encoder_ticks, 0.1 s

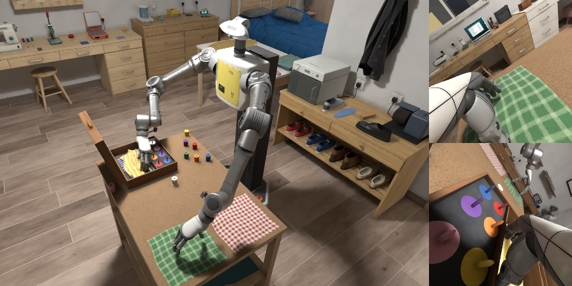R joints 55 35 -70 94 56 -38 -19, 680 -6 25, 35 1 -94, 10 99 5, 102, tips 9 -10 133, 24 102 137, 7 112 135, -12 113 131. L joints 81 64 -145 67 63 16 73, 718 572 38, 1 -8 -100, -100 3 -1, 103, tips 9 8 134, 25 -110 135, 6 -111 135, -11 -111 131. Torso joints 724. Base. Camera 1041 1199 1054, -46 -66 -59, -83 56 2
2668,2452,1247,3118,2680,1613,1836,102,9,-10,133,24,102,137,7,112,135,-12,113,131,2974,2772,400,2808,2762,2225,2875,103,9,8,134,25,-110,135,6,-111,135,-11,-111,131,724,0,0,2048

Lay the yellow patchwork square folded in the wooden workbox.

2669,2452,1247,3118,2680,1612,1836,101,9,-10,133,24,103,137,7,113,135,-11,113,131,2964,2754,388,2770,2731,2252,2929,102,9,8,133,25,-110,135,7,-111,135,-11,-111,131,723,0,0,2048
